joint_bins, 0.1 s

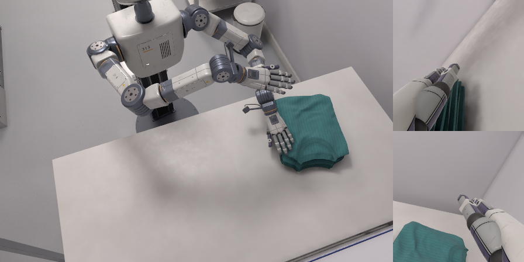R joints 100 -5 -69 67 86 -56 23, 544 263 383, -2 39 -92, 55 77 31, 30, tips 55 104 74, 27 144 97, 5 154 102, -18 145 97, -40 123 85. L joints 24 47 -28 97 28 -43 16, 647 331 15, 39 10 -92, -90 25 -35, 30, tips 56 -104 74, 27 -144 97, 5 -154 101, -18 -146 95, -40 -123 85. Torso joints 638. Base. Camera 1057 -245 1333, -43 18 -89, 46 89 -4

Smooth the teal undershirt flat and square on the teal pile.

128 128 128 128 128 128 128 77 128 128 128 128 128 128 128 128 128 128 128 128 128 128 128 129 128 128 127 129 129 127 76 128 128 128 128 128 128 128 128 128 128 128 128 128 128 128 128 128 128 128
